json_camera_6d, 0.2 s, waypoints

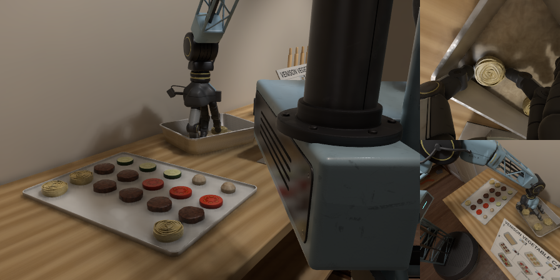R -33 -5 1203, -2 96 30, 28 -28 92, 54, tips 0 -40 176, 30 112 167, 0 37 178, -30 112 167. Camera 398, 2 -95 -31
{"arm": {"position": [-0.033, -0.005, 1.203], "rotation": [-0.961, -0.101, 0.257, 0.275, -0.278, 0.920], "gripper": 0.054, "thumb": [0.000, -0.040, 0.176], "index": [0.030, 0.112, 0.167], "middle": [0.000, 0.037, 0.178], "ring": [-0.030, 0.112, 0.167]}}

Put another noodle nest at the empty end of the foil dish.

{"arm": {"position": [-0.032, -0.017, 1.199], "rotation": [-0.961, -0.102, 0.257, 0.275, -0.278, 0.920], "gripper": 0.058, "thumb": [0.000, -0.043, 0.176], "index": [0.030, 0.110, 0.169], "middle": [0.000, 0.040, 0.178], "ring": [-0.030, 0.110, 0.169]}}
